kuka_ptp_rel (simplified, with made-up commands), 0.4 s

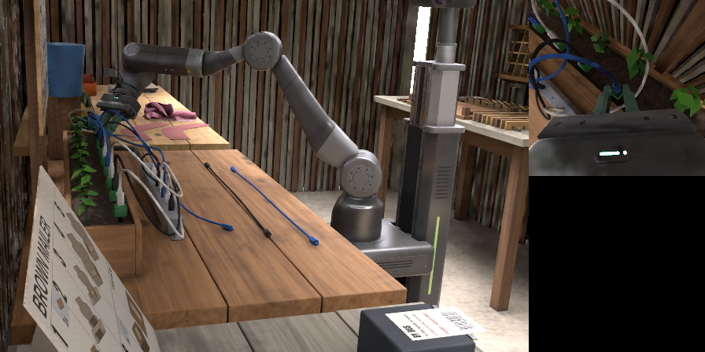R joints 24 48 39 43 77 -73, 747 -199 938, 49 50 -71, 71 -71 -1, 21. Torso joints 277. Base. Camera 844 1543 1275, -30 -92 -25, -95 30 5

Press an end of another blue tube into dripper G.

PTP_REL {A1 3.95, A2 -2.70, A3 -0.86, A4 1.98, A5 4.83, A6 -0.68}
GRIP(26.3)
